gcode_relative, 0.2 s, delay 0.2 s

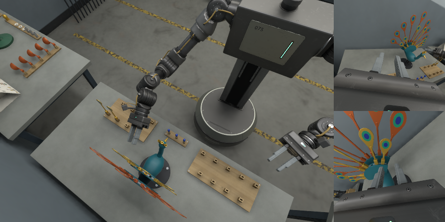R 752 -346 213, 93 15 -34, -7 -82 -56, 30. L 596 192 347, 86 -46 -20, -47 -88 0, 30. Base. Camera 877 -59 1031, -36 -24 -90, -49 87 -4

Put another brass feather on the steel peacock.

T1 G91 G1 X-25.2 Y-32.2 Z-18.5 A-5.4 B1.9 C0.3 S30.3
